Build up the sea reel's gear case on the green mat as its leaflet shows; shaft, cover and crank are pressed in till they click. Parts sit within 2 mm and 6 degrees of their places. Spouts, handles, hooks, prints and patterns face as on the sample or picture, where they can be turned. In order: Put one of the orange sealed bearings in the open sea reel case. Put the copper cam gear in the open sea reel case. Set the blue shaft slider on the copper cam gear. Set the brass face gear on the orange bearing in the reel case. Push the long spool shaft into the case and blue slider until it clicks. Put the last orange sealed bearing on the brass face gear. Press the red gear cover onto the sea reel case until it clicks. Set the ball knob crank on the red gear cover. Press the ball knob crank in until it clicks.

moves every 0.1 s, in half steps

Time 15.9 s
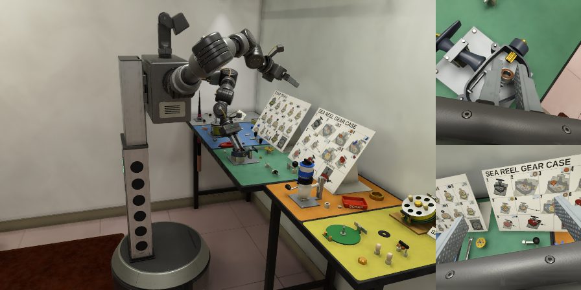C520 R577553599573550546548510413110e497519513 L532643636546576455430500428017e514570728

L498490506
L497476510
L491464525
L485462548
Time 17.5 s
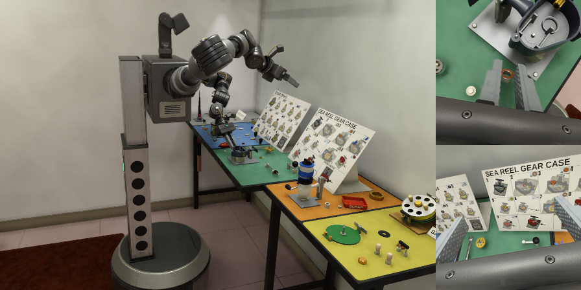C520 R577553598573550546548510413110e497521512 L526649658546577455430500428017e506579752

hold
hold
hold
L498502508
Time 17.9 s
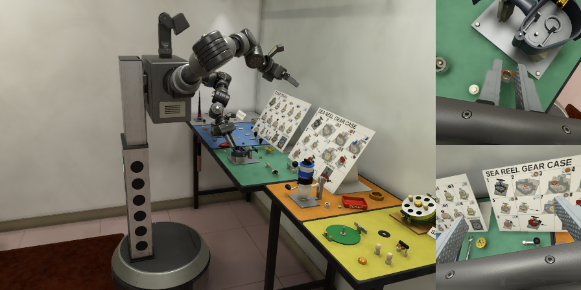C520 R577553600573550546548509413110e498518514 L526649660546576455430499428017e505579754

L498502508
L499502504
L499500498
hold
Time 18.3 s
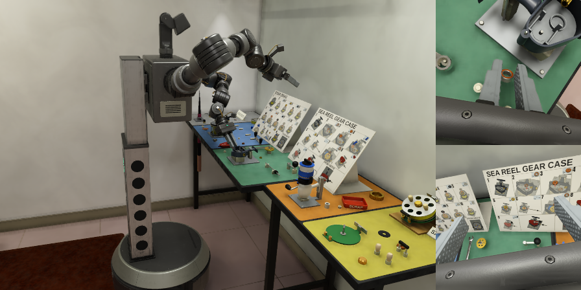C520 R577553600573550546548509413110e497521512 L526650661546576455430499428017e506579754

hold
hold
hold
B507500500
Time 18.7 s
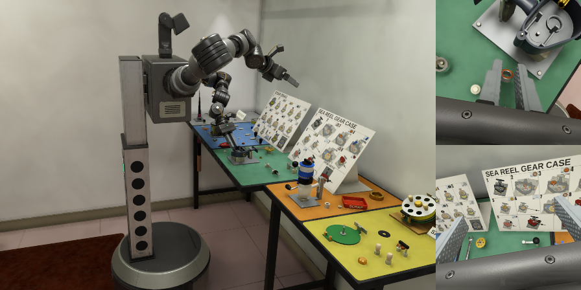C520 R577553599573550546548510413110e497520512 L526649660546577455430500428017e505579754

B521500500
B533500500
B536500500
B526500500
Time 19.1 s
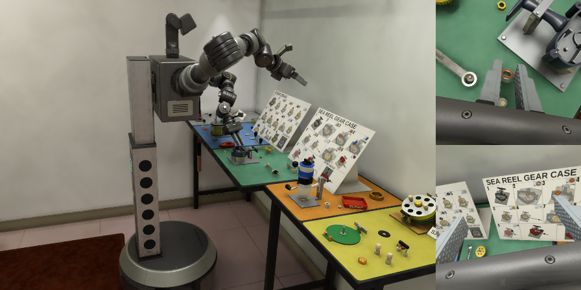C520 R589554606573551546549509413110e508520517 L538650666546576454430499428017e515579758

hold
hold
hold
hold
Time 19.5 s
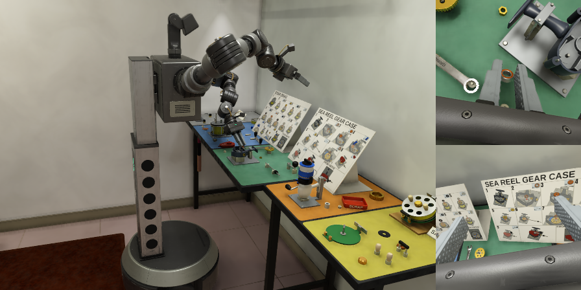C520 R587552604574549546549509413110e511521517 L537649665547576455430500428017e518579759

hold
hold
hold
hold
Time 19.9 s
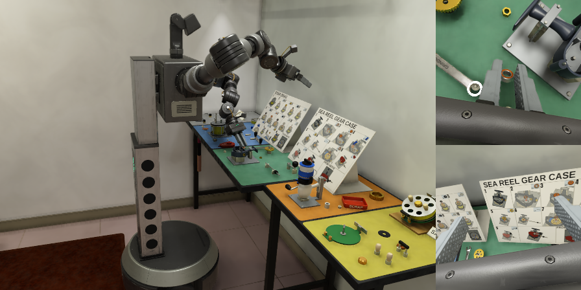C520 R590554605573550546548509413110e511520517 L539650665546577455430499428017e518579759

hold
hold
hold
L504512501
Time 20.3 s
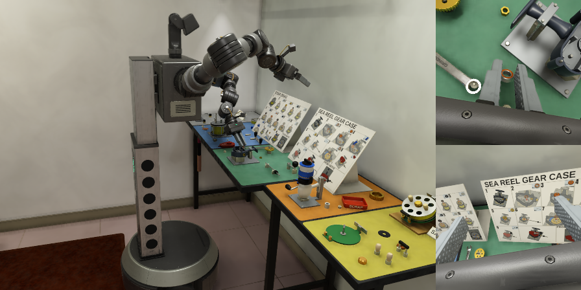C520 R589553605573550546548509413110e511520517 L539650665546576455430500428017e518579759

L500520500
L496526501
L498524501
L500518500
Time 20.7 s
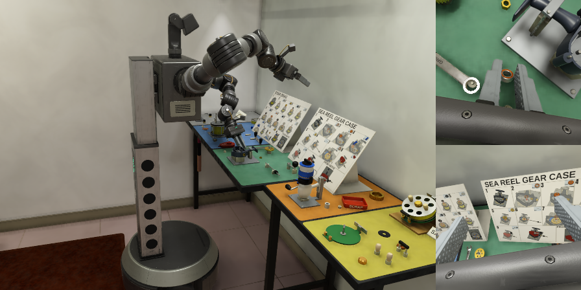C520 R589553605573550546549509413110e511520517 L538654665546576455430500428017e516583760

hold
L500502500
hold
hold
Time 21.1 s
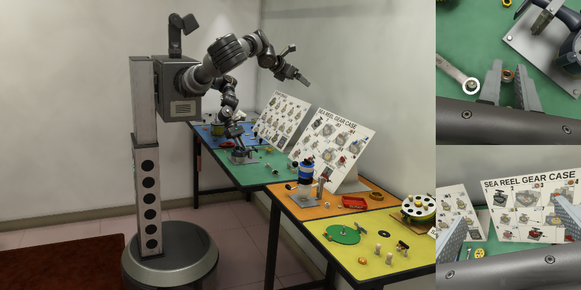C520 R589553604573550546549509413110e511520517 L539655665546576455430500428017e516585760

hold
hold
L499498496
L500496492
hold
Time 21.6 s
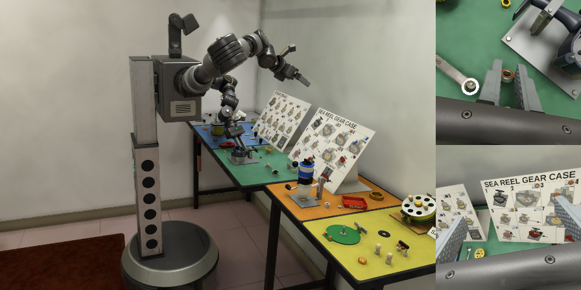C520 R589553605573550546548509413110e511520517 L539655665546576455430500428017e516584759

hold
L500500500
hold
hold
L498504501
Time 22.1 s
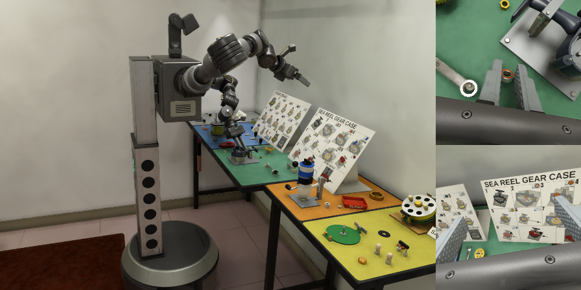C520 R589553605573550546549509413110e511520517 L539654664546576455430500428017e517584759

L497508503
L497510505
L497510505
L497508505
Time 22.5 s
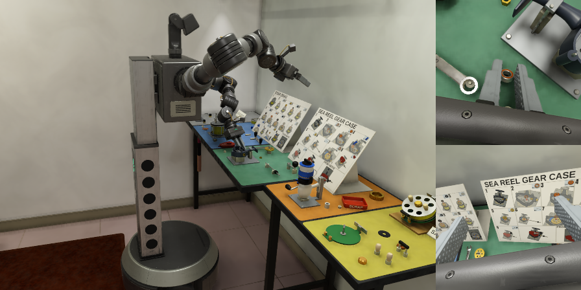C520 R589553605573550546549509413110e511520517 L538656665546576455430500428017e516586760

L495508505
L495506505
L495508505500500500510
L495508505
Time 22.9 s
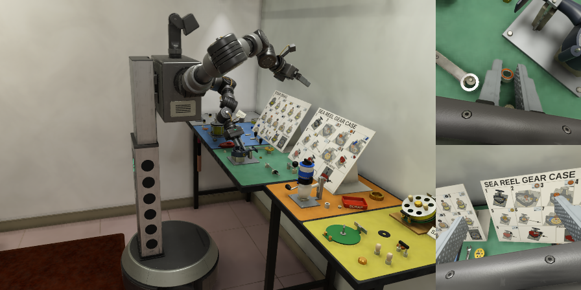C520 R589553604573550546549509413110e511520517 L538657666547576455431500428017e515587761

hold
hold
hold
hold
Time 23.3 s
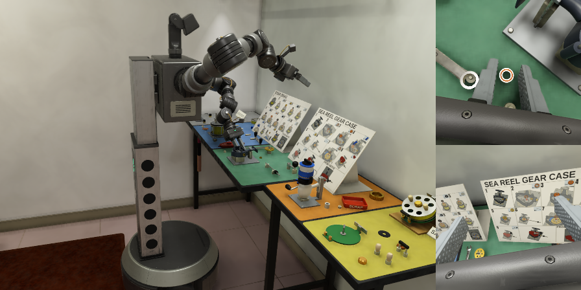C520 R589553605573550546548509413110e511520517 L537658666546576455430500428027e514588761

hold
L500500500500500500473
hold
hold
hold
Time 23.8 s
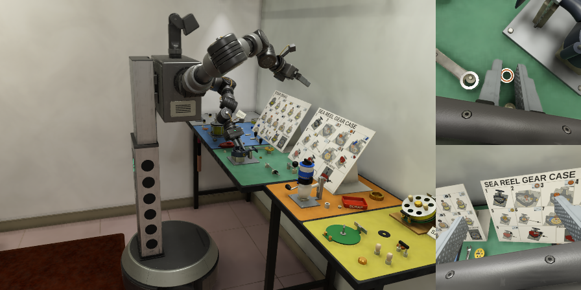C520 R589553605573550546548509413110e511520517 L537658666546576455430500428017e514588761

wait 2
L499488502
L498472499
L499444498
L497424489
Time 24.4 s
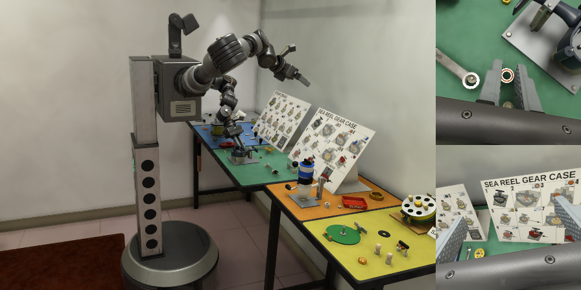C520 R589553605573550546548509413110e511520517 L537653666546576455430500428017e516583760

L494410469e548394443
L490412446
L485434415
L482464396
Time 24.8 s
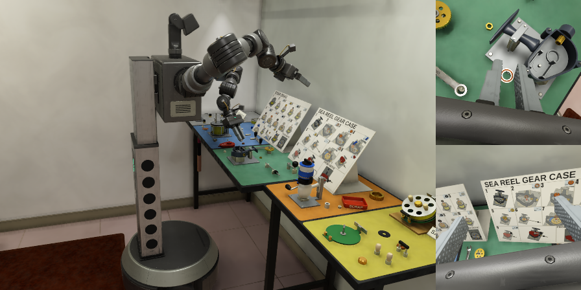C520 R589553605573550546548509413110e511520517 L535637657546576455430500428017e525565746

L480494389
L482512398
L486528428
L491536456
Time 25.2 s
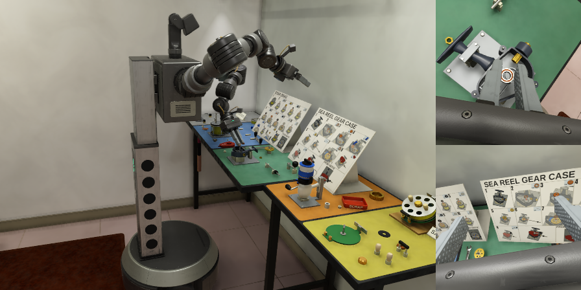C520 R589553604573550546548509413110e511520517 L532637639546576455430500428017e529564722

L496530482
L497516495
L499506502
hold
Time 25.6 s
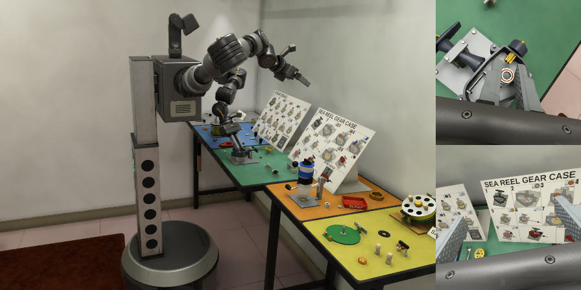C520 R589553605573550546548509413110e511520517 L532642636546576455430500428017e528568720

hold
hold
hold
L500502500498500499500
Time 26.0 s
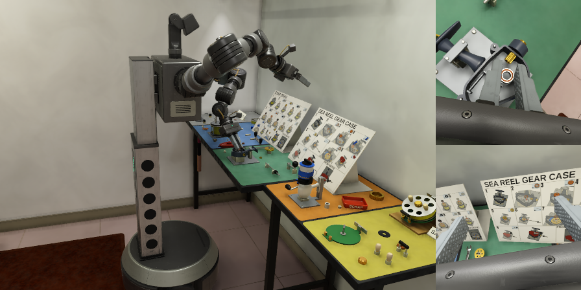C520 R589553605573550546549509413110e511520517 L532642636546576455430500428017e528569720

L500506500497500497500
L502510501497500497500
L500510500
L502510501
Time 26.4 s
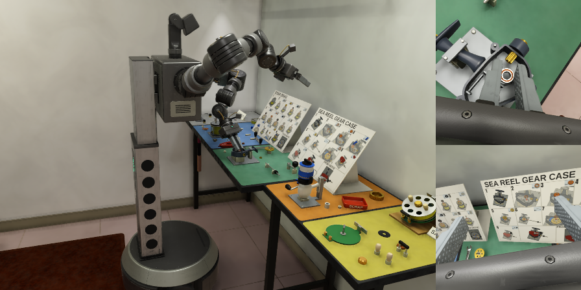C520 R589553605573550546549509413110e511520517 L532644636547575454430499428017e528571722

L500510500
L500510500
L498510499
L499510502
